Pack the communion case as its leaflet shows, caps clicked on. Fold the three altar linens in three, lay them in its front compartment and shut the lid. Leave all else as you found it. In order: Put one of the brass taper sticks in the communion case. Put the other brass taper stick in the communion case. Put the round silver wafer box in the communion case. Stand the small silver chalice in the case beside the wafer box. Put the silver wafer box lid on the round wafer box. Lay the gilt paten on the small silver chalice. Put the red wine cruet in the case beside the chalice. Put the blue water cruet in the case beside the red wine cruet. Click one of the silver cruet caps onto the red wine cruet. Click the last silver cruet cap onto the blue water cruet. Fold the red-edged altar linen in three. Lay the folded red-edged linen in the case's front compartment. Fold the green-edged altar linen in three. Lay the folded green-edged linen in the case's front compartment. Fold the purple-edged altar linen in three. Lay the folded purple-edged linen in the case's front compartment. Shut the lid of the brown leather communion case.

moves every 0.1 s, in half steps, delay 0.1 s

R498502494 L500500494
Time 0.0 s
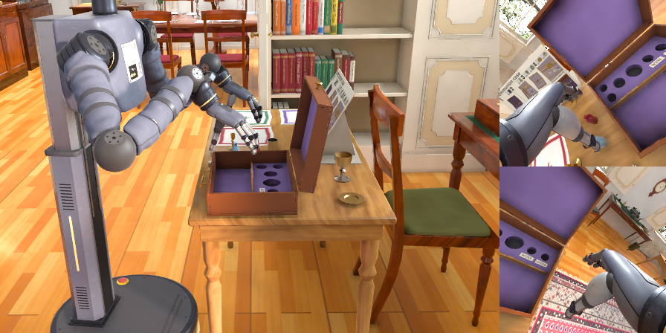C523 R486628585502600498599498488096t515488623i521606624m504606625r487607622l472604602e421609516 L491641687502600500401502513096t515512623i521394624m504394625r487393622l472396602e419642727

hold
Li501500500r500511501l500502501
Li502500500m501500500r500542494l502524507
Li502500500m502500500r502563467l506554496
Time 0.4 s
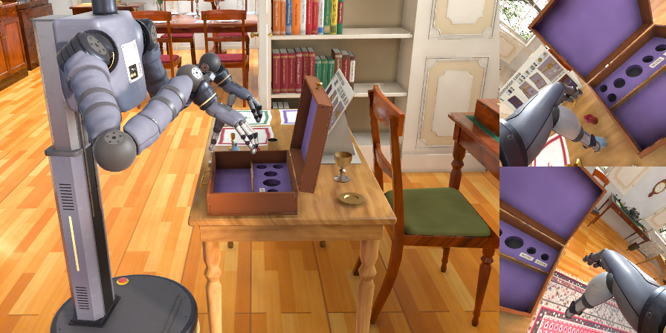C523 R486628585501600498599498487096t515488623i521606624m504606625r487607622l472604602e421609516 L491641687502600499401502513096t515512623i522395624m504394625r487411622l472403606e419642727

Lm502500500r503549448l507560468
Ll505537455
Ll501510466
hold
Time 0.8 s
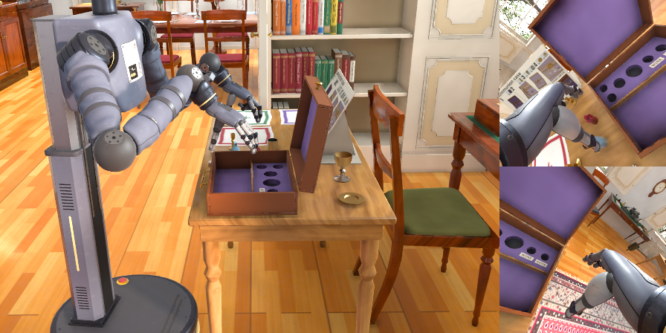C523 R486628585501600498599498487096t515488623i521606624m504606625r487607622l472604602e421609516 L491641687502600499401502513096t515512623i523394624m506394625r490460571l479462566e419642727

Lt500499500i500502501m500501500r500500495l500499494
L500502498t500491501i500512501m500509500
L498504502500504500500t500488501i500514501m500512500
L496506510500508500500t500485501i501511500m500512500
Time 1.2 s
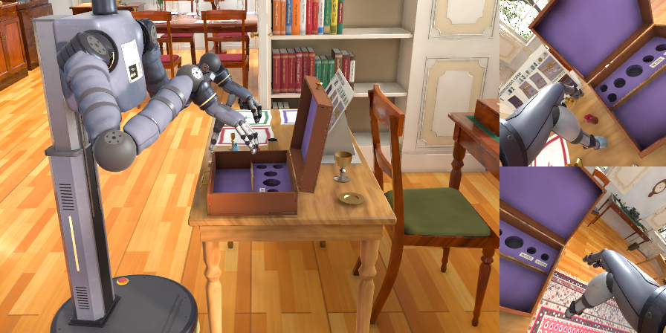C523 R486629585501600498599498487096t515488623i521606624m504606625r487607622l472604602e421609516 L491641688502600499401502514085t515504624i523406626m506402625r490460566l479461560e418642728

L494506520502512502500t500487500i501510500m500512500
L492508532502516502500t500487500i500511500m500512500
L491510542500522500500t500488500i500511500m500512500
L487510550500526500500t500495500i500504500m500506500
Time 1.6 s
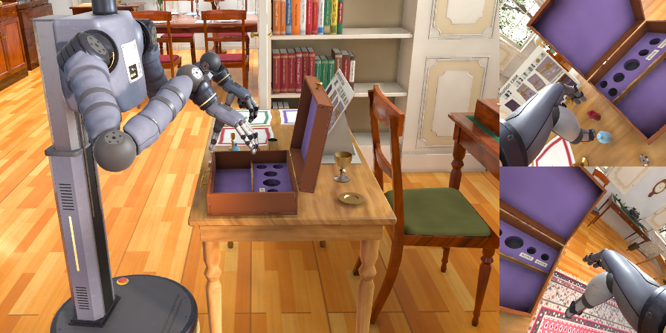C523 R486629585501600499599499487096t515488623i521606624m504606625r487607622l472604602e421609516 L490642696501600500403501526055t515488624i524419626m506417625r490460566l479461560e411638737

L485510556500528502500t500497500i500504500m500505500
L487510560500528502500t500501500i500501500m500501500
L487510560502528500500t500491499i499506499m500505499r500499499l500499499e436464539
L487510560502530500500t500498500i500501500m500502500r500499500l501500500e444470529
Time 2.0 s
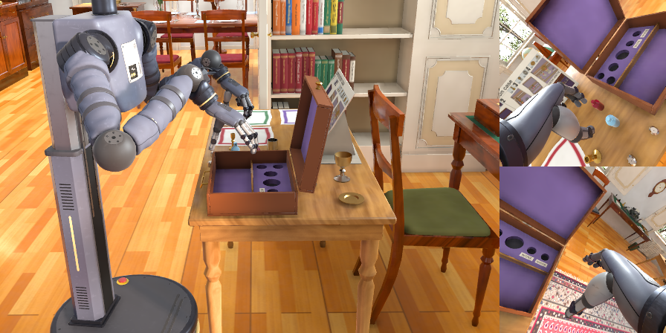C523 R486628585501600499599498487096t515488623i521606624m504606625r487607622l472604602e421609516 L486644710501600500411501546047t515484624i524423625m506422625r490460566l479461559e400630747

L487512560500530502500t500491499i500505499m500505499r500500499l500500499
L487512560500528502500t500502500i500499500m500500501r500500501l500500501
L485512560502528502500m500499500
L487514556502528502500
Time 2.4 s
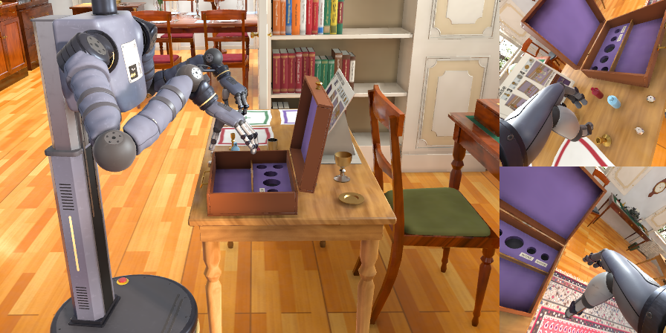C523 R486628585501600499599498487096t515488623i521606624m504606625r487607622l472604602e421609516 L483646725501600500424501565042t515481624i523425625m506424625r490460566l479461560e393624752

L489520552500526502500
L491532540500520502500
L492548522502512502500
L496552508502506500500
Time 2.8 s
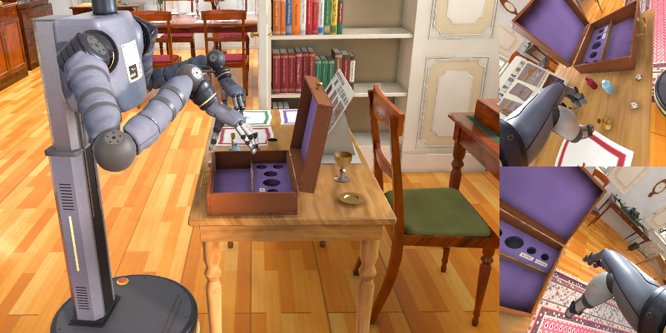C523 R486628585501600498599498487096t515488623i521606624m504606625r487607622l472604602e421609516 L481653734500600500434500575044t515482624i523424625m506423625r490460567l479461560e391622753

L500548500
L500538496
L500524496
L500514496
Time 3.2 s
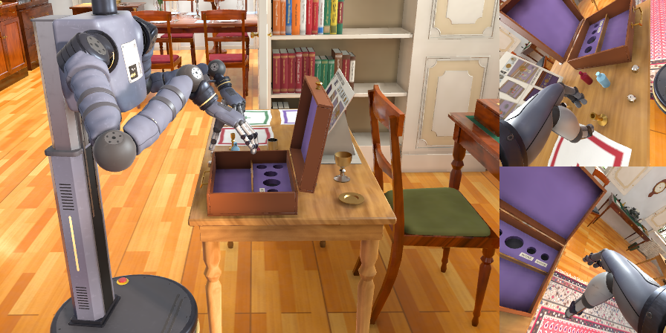C523 R486628585501600498599498487096t515488623i521606624m504606625r487607622l472604602e421609516 L481661735500600500435500576044t515482624i523424625m506423625r490460567l479461560e389624751

hold
hold
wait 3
L500502494
hold
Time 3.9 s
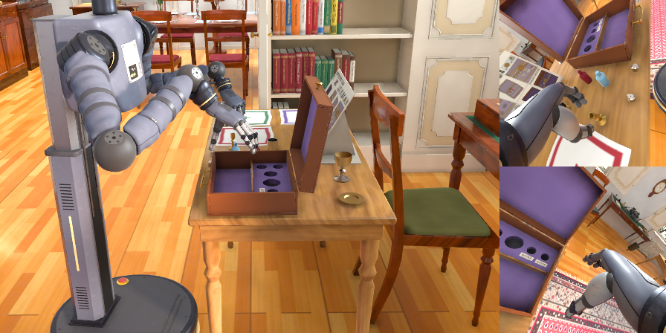C523 R486628585501600498599498487096t515488623i521606624m504606625r487607622l472604602e421609516 L481662734500600500435500576044t515482624i523424625m506423625r490460567l479461560e389624751

hold
Lt500499500
L500506496t500495500i500504500m500504500
L500510496
L500520496i500504500m500504500
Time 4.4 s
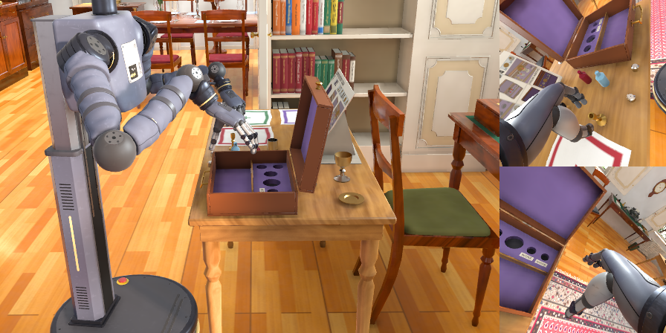C523 R486628585501600498599498487096t515488623i521606624m504606625r487607622l472604602e421609516 L481663734500600500435500576037t515479624i523427625m506426625r490460567l479461560e389625751

L500528494t500498500i500501500m500501500r500500499l500500499
L502532494t501487498i500506499m500506499r500500497l500500498
L502530496t500498500i500502500m500502500r500500499l500500499
L500524496t501489498i500507499m500507499r500500498l501500499
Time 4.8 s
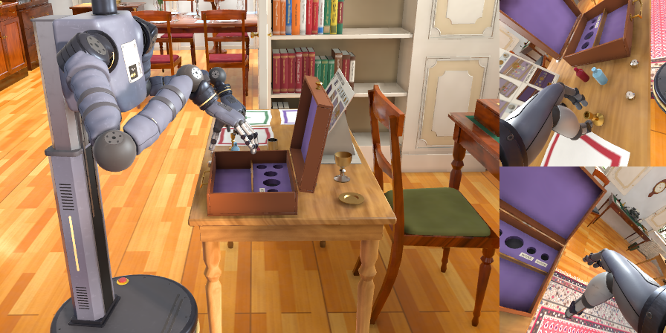C523 R486628585501600498599498487096t515488623i521606624m504606625r487607622l472604602e421609516 L481669734500600500435500576025t516471623i523431625m506431624r490460565l478461559e389626749

L500514496t499506501i500498501m500499501r500500501l501500501
L500506496
Ll500500501
hold
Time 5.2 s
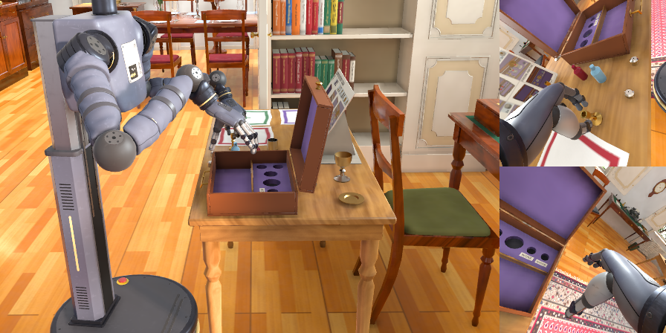C523 R486628585501600498599498487096t515488623i521606624m504606625r487607622l472604602e421609516 L481671734500600500435500576032t515476624i523430626m506430625r490460566l479461559e389627749

hold
Lt500495500i500506500m500505500
hold
Li500506500m500505500
Lt500496500i500506500m500505500
Li500506500m500505500
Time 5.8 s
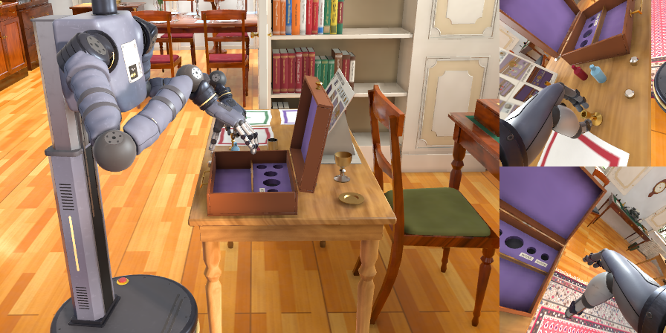C523 R486628585501600498599498487096t515488623i521606624m504606625r487607622l472604602e421609516 L481671734500600500435500576021t515472624i523436626m506435625r490460566l479461559e389627749

Lt500497501i500506500m500505500
Lt500496500i500507499m500505499
Lt500495500i500507500m500506500
Lt500496499i500502499m500501499
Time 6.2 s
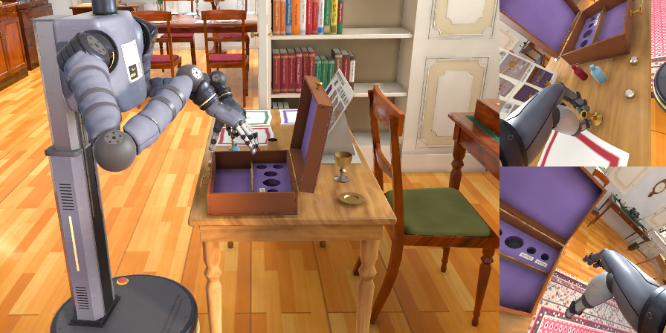C523 R486628585501600498599498487096t515488623i521606624m504606625r487607622l472604602e421609516 L481670734500600500435500576012t515469625i524443626m506441625r490460566l479461559e389627749

Lt501489497i499504498m500503498r500500499l500500499
Lt502483494i498507496m500506496r500500497l500500497
Lt502482493i498509496m500508496l501500497
Lt502482494i498510496m500509496r500500497
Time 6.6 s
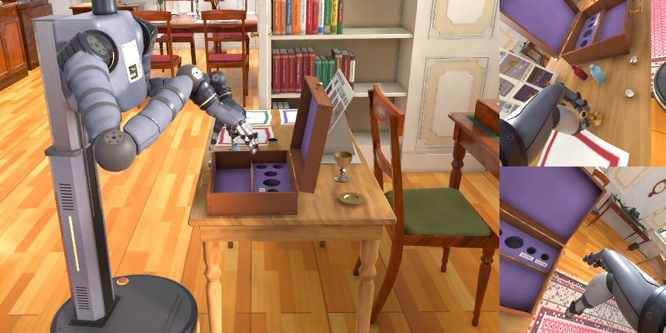C523 R486628585501600498599498487096t515488623i521606624m504606625r487607622l472604602e421609516 L481671734500600500435500576009t515467624i524443626m506441625r490460564l479461557e389627749

Lr500500497l501499498
Ll500500498
Lr500500497l500500498
Ll500500498
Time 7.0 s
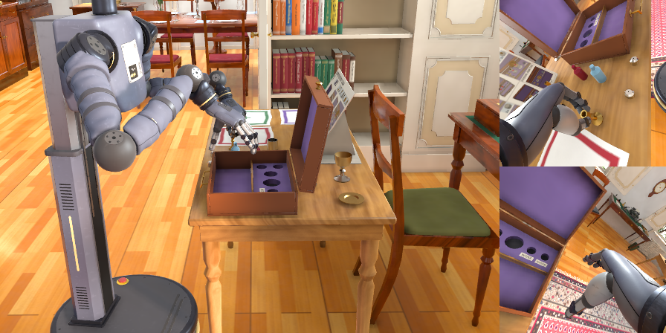C523 R486628585501600498599498487096t515488623i521606624m504606625r487607622l472604602e421609516 L481671734500600500435500576009t515466624i524444625m507441625r491460560l479460554e389627749

Lr500499497l500499498
hold
L500498496
L500492496r499499499l500499498
L500480498
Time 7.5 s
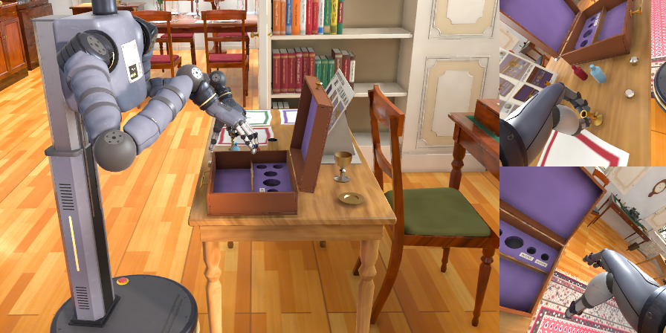C523 R486628585501600498599498487096t515488623i521606624m504606625r487607622l472604602e421609516 L481670734500600500435500576009t515466624i524444625m507441625r491459557l479459552e389627749

L498468498
L500452496t503483494m499509496r500499499
L500438494
L502430492
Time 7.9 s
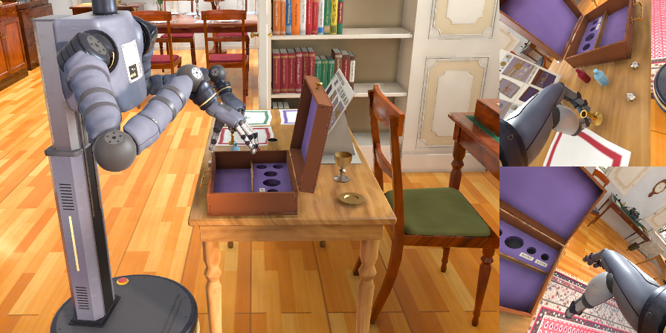C523 R486628585501600498599498487096t515488623i521606624m504606625r487607622l472604602e421609516 L481661734501600500435500576009t515467624i524444625m507442625r490458556l478459551e390624752

L504430488
L514440476
L525460458e540494511
L535480442e548500505
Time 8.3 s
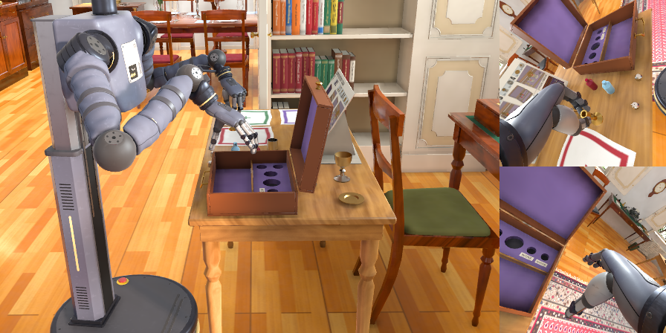C523 R486628585501600498599498487096t515488623i521606624m504606625r487607622l472604602e421609516 L483647730501600500435500576009t515466624i524444625m507442625r490458556l478459551e396621756

L543492429e552502501
L545498423e556506497
L545502421e558508491
L547502421e558512485
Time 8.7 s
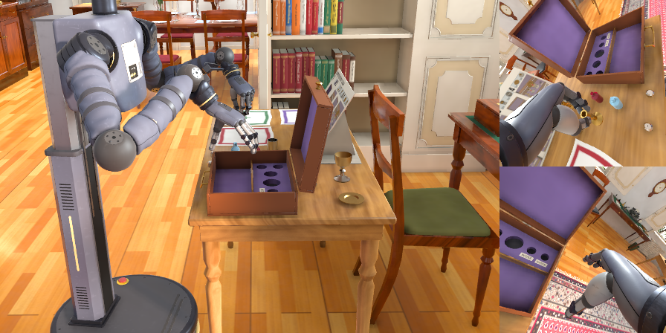C523 R486629585501600498599498487096t515488623i521606624m504606625r487607622l472604602e421609516 L492645716500600501435499576009t515466624i524444625m507442625r490458556l478459551e410621755

L549502421e558516477
L547502419e556518471
L547502417e554518467
L545502419e552518463
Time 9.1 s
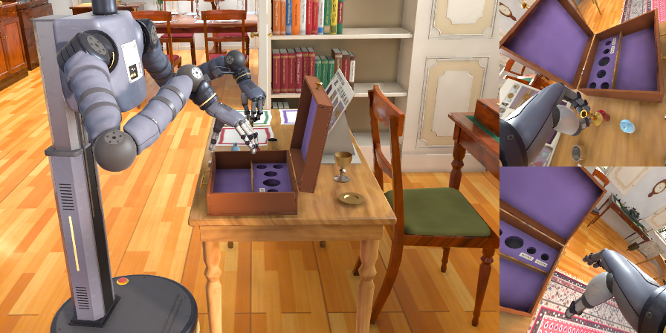C523 R486628585501600498599498487096t515488623i521606624m504606625r487607622l472604602e421609516 L503645700500600501435499576009t516466624i524444625m507442625r490458556l478459551e427626748

L545502421e548516461
L545502421e543512459
L545504421
L541508427
